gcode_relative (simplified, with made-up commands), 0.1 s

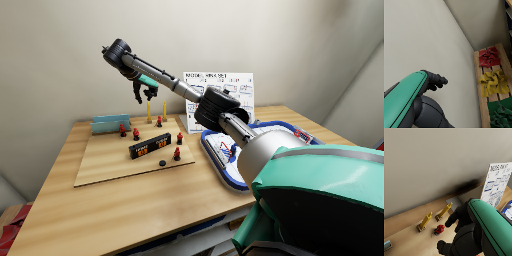R 662 -357 169, 15 -1 -99, 11 -99 2, 16, tips 15 25 124, 15 68 126, 7 44 74, -10 40 66, -21 39 59. L 314 463 233, 0 0 -100, -100 0 0, 96, tips 15 12 123, 21 -106 124, 4 -106 125, -13 -107 122, -28 -104 102. Base. Head -46 29. Camera 127 -65 438, 54 -63 -56, -71 -70 10

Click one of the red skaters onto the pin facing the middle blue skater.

T1 G91 G1 X5.2 Y22.0 Z-9.4 A0.2 B-0.3 C0.4 S14.9
